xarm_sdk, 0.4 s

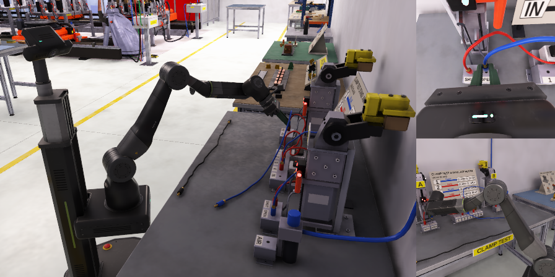R 808 92 960, 66 -24 -71, -34 -94 1, 14. Base. Camera 249 -1301 1548, 13 90 -42, 99 -14 -1
arm.set_servo_cartesian([808.4, 92.2, 959.9, 179.5, -44.7, -19.5])
arm.set_gripper_position(109)
base.move(0.0, 0.0, 0.0)

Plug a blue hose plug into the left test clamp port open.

arm.set_servo_cartesian([810.0, 91.6, 943.5, 179.7, -44.8, -19.6])
arm.set_gripper_position(0)
base.move(0.0, -0.2, 0.0)
